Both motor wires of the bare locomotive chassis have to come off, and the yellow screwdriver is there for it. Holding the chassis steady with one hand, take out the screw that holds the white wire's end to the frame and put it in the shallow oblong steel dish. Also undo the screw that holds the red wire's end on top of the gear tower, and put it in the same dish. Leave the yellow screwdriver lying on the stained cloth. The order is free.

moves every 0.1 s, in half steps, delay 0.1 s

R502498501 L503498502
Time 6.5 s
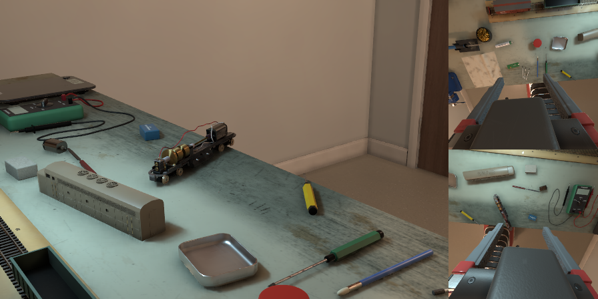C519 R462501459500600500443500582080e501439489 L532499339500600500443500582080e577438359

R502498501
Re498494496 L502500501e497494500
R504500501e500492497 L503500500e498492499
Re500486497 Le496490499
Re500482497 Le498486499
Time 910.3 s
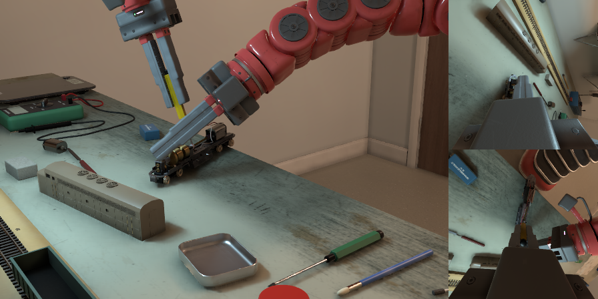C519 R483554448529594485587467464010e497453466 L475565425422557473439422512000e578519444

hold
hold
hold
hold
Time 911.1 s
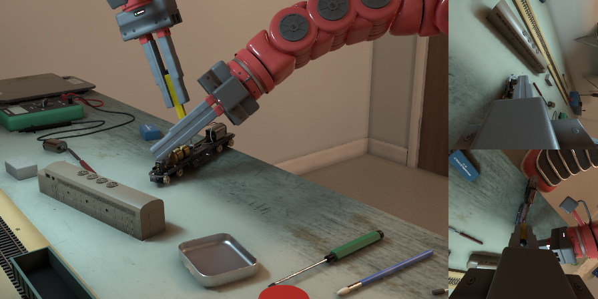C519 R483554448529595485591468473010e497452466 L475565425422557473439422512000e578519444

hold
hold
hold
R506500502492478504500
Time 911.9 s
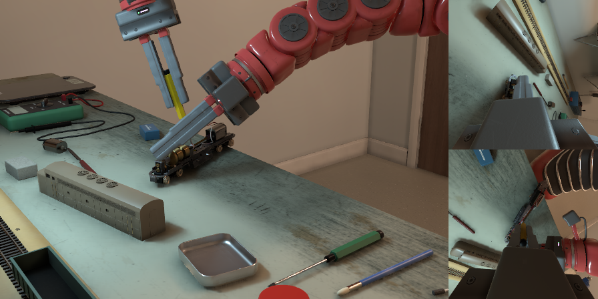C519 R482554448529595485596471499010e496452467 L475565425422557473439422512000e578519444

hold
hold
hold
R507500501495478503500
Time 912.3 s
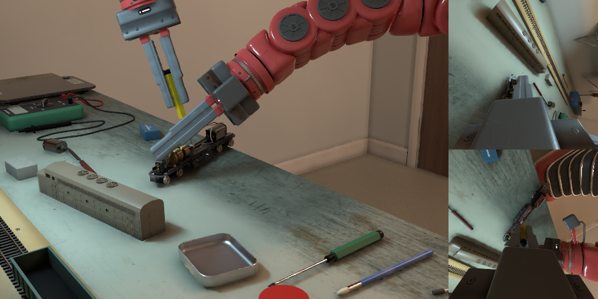C519 R482554448529595485596472504010e496451467 L475565425422557473439422512000e578519444

R506500502488460506500
R504500501489460504500
R502500501493476502500
hold
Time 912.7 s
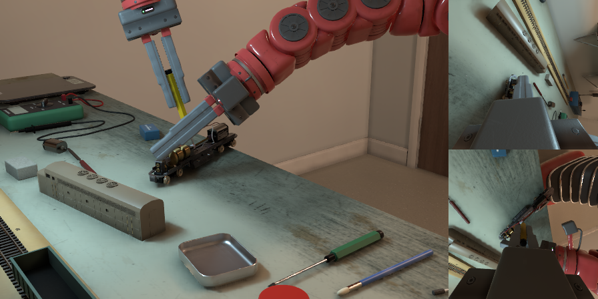C519 R483554448529595485595474520010e495451467 L475565425422557473439422512000e578519444

hold
hold
hold
hold
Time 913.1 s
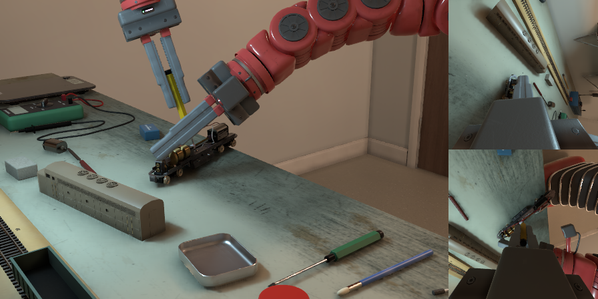C519 R483554448529594485594475524010e495452467 L475565425422557473439422512000e578519444

hold
hold
R504498498493478505500e509510492
R503498500487460507500
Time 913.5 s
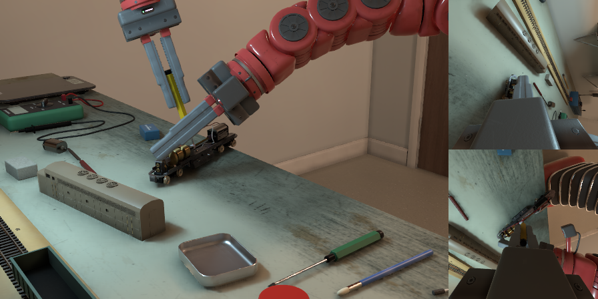C519 R483554448529594485594475524010e495452467 L475565425422557473439422512000e578519444

R503500500487460507500
hold
hold
hold
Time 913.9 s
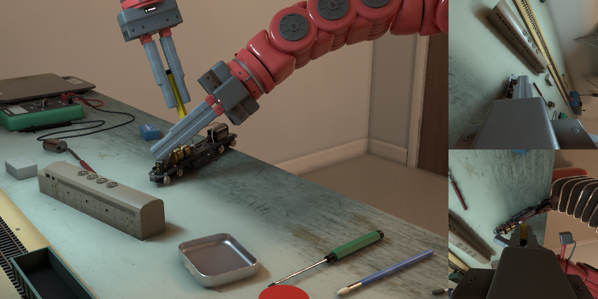C519 R483554448529594485588480543010e496452467 L475565425422557473439422512000e578518444

hold
hold
R502498497495478503500
R502498497489460507500
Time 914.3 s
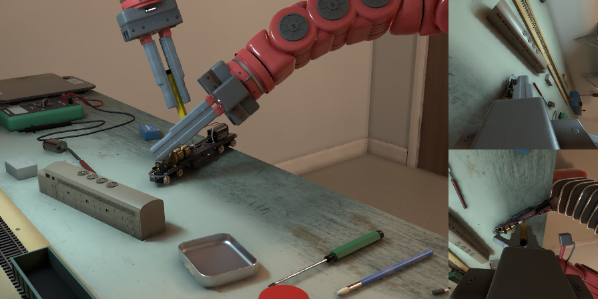C519 R483554448529594485587480544010e496452467 L475565425422557473439422512000e578518444

R504498498489462507500
R504498498492476504500
R503500500
hold
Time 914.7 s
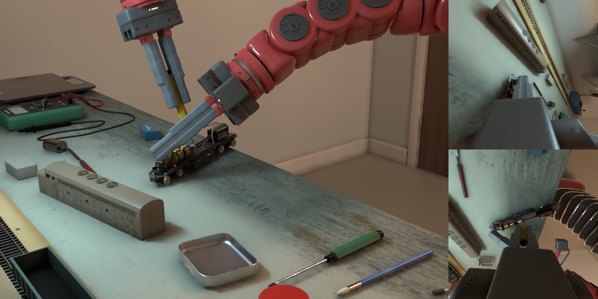C519 R483554448529595486578485560010e496451466 L475565425422557473439422512000e578518444

hold
hold
hold
R501498498
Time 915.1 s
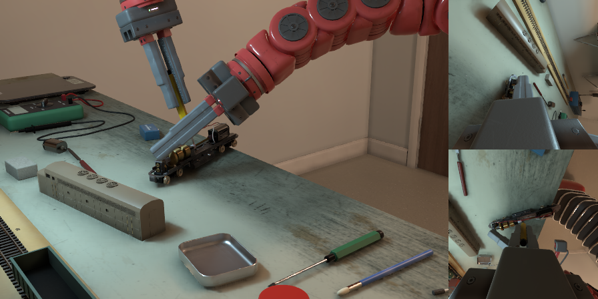C519 R483554448530594485577485562010e496452467 L475565425422557473439422512000e578518444

R501496498
R500494500
R499492502
hold
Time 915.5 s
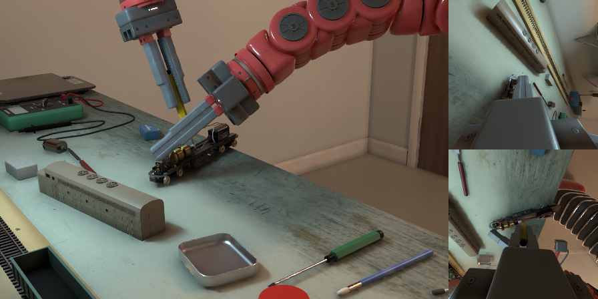C519 R483554448529594485577485562010e496452466 L475565425422557473439422512000e578518444

hold
hold
hold
R503498500512544494500
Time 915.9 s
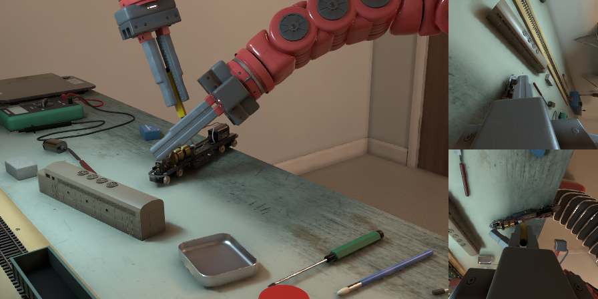C519 R482553448529594485577485562010e495451467 L475565425422557473439422512000e578518444

R503496500527586488500
R501498498538620481500
R501498498540624481500
R500500497528594487500
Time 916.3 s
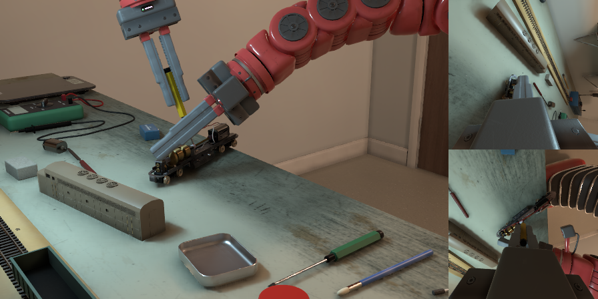C519 R483553448530594485595473519010e497452466 L475565425422557473439422512000e578518444

R498498496
R501502496507522498500
R502502497
R502504497
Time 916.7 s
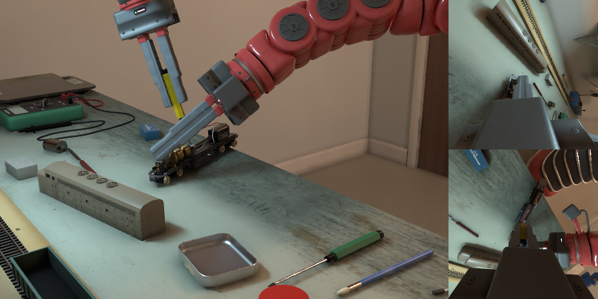C519 R482553448529595485594469485010e498454465 L475565425422557473439422512000e578518444

hold
hold
hold
hold
hold
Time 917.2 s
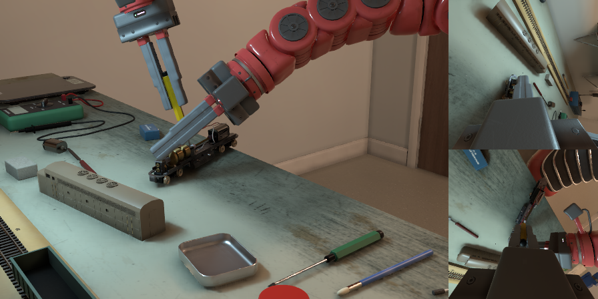C519 R482554447529595485594469485010e498455464 L475565425422557473439422512000e578518444

R503498500492472504500
R503498500484444508500
R503498502476424511500
R502498501473416512500
R503498502472414513500
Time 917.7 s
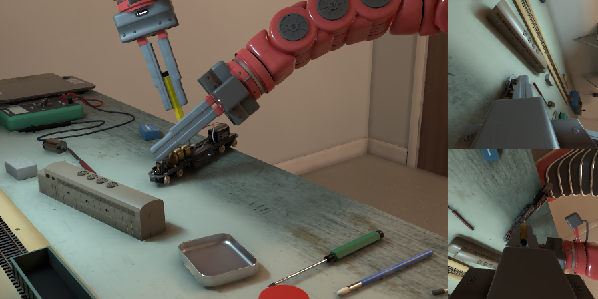C519 R482554447529595486596472509010e497454465 L475565425422557473439422512000e578518444

R500496500475418513500
R503496500481440511500
hold
hold
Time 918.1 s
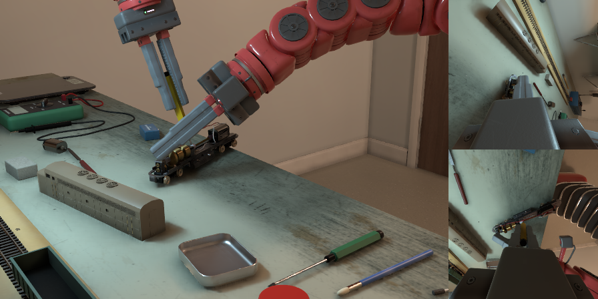C519 R482554448529594485583483554010e496453466 L475565425422557473439422512000e578518444

hold
hold
hold
hold
